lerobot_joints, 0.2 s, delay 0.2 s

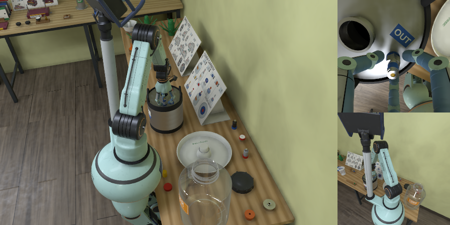R joints -62 34 115 -8 29 158, 208 398 234, 0 0 -100, 1 -100 0, 35, tips 0 -26 147, 22 11 147, -22 13 146. Torso joints 318. Base. Camera 7 -1027 1460, 11 73 -67, 98 -21 -6
{"j1.pos": -61.6, "j2.pos": 33.5, "j3.pos": 115.0, "j4.pos": -7.8, "j5.pos": 29.4, "j6.pos": 157.9, "grip.pos": 24, "thumb_x.pos": 0.0, "thumb_y.pos": -25.8, "thumb_z.pos": 146.6, "index_x.pos": 22.4, "index_y.pos": 11.3, "index_z.pos": 146.6, "middle_x.pos": -21.6, "middle_y.pos": 13.2, "middle_z.pos": 146.4, "t1.pos": 317.6, "forward.pos": 0.0, "left.pos": 0.0, "turn_left.pos": 0.0}

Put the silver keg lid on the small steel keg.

{"j1.pos": -61.8, "j2.pos": 30.0, "j3.pos": 115.0, "j4.pos": -7.1, "j5.pos": 32.8, "j6.pos": 157.2, "grip.pos": 24, "thumb_x.pos": 0.0, "thumb_y.pos": -26.1, "thumb_z.pos": 146.2, "index_x.pos": 22.2, "index_y.pos": 11.9, "index_z.pos": 146.8, "middle_x.pos": -21.8, "middle_y.pos": 12.7, "middle_z.pos": 146.8, "t1.pos": 317.6, "forward.pos": -0.1, "left.pos": -0.1, "turn_left.pos": 0.0}
